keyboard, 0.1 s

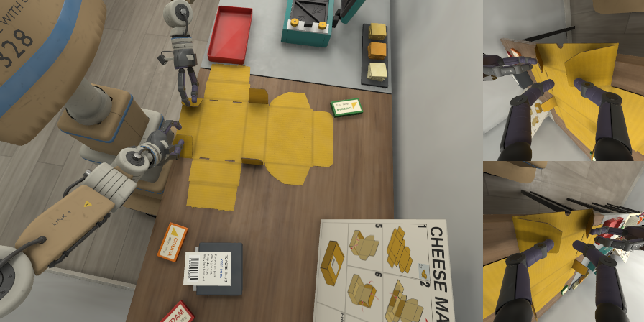R -203 663 316, 22 71 67, -5 -67 74, 30, tips 0 -24 146, 0 23 147. L -176 659 437, 5 68 -73, 21 70 68, 31, tips 0 25 146, 0 -23 147. Base. Camera 724, -2 94 33, 100 2 0

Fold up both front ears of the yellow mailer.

R> a3 r2 s7 k4 e1 j1 x14 thumb 0 5 -2 index 0 -7 -2 L> d10 r5 w7 x1 thumb 0 -1 0
